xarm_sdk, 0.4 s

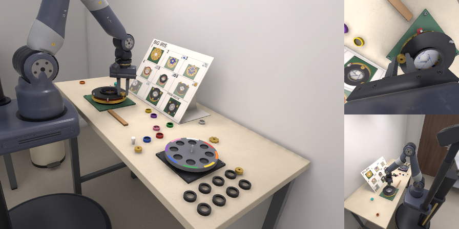R 402 39 59, 0 0 -100, -84 54 0, 23. Base. Camera -102 -898 468, 59 68 -43, 78 -61 9
arm.set_servo_cartesian([401.5, 39.3, 59.4, 179.9, 0.1, -122.7])
arm.set_gripper_position(181)
base.move(0.0, 0.0, 0.0)

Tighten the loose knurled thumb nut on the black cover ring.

arm.set_servo_cartesian([401.9, 38.2, 59.1, 179.9, 0.1, -146.6])
arm.set_gripper_position(299)
